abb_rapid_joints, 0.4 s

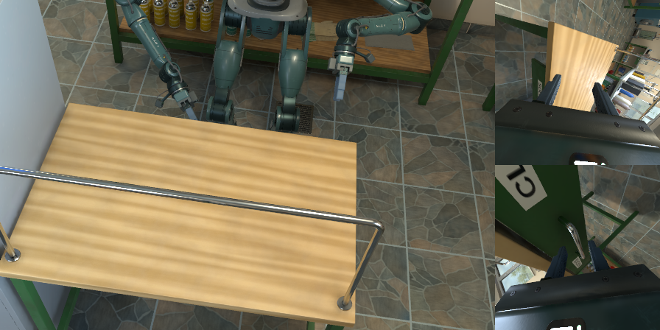R joints 39 56 -82 96 -46 -6 36, 498 -179 714, 67 57 -47, -57 -1 -82, 41. L joints 48 65 -50 129 36 -73 -31, 503 264 946, 76 -1 -65, 65 0 76, 60. Torso joints 340. Base. Camera 1798 41 2210, -61 -2 -79, -12 99 7
T_ROB_R: MoveAbsJ [39.4,56.0,-81.7,96.1,-45.7,-6.0,36.4], vmax, fine, tool0;
T_ROB_R: g_MoveTo 40.7;
T_ROB_L: MoveAbsJ [48.1,64.6,-49.7,129.0,36.4,-73.4,-31.2], vmax, fine, tool0;
T_ROB_L: g_MoveTo 60.3;
Set_torso [339.6];
Set_base [0.0,0.0,0.0];

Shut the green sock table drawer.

T_ROB_R: MoveAbsJ [38.2,64.0,-81.7,105.2,-44.9,-7.6,36.0], vmax, fine, tool0;
T_ROB_R: g_MoveTo 63.1;
Set_base [0.1,0.0,0.0];
